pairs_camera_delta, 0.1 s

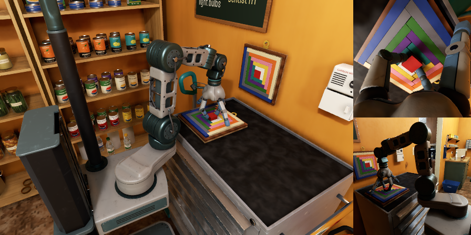R 172 -17 1065, 2 85 53, 88 -26 39, 37, tips 0 -28 157, 119 0 143, 0 28 158, -116 0 145. Base. Camera 1567, -2 -84 -54

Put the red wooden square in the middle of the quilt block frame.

position x=+0 y=+3 z=+2 rotation rx=+0.0 ry=+0.0 rz=+0.0 grip=-15 thumb thumb_x=+0 thumb_y=+2 thumb_z=-1 index index_x=+1 index_y=+0 index_z=+0 middle middle_x=+0 middle_y=-3 middle_z=-2 ring ring_x=+0 ring_y=+0 ring_z=+0 | base forward=+0 left=+0 turn_left=+0.0
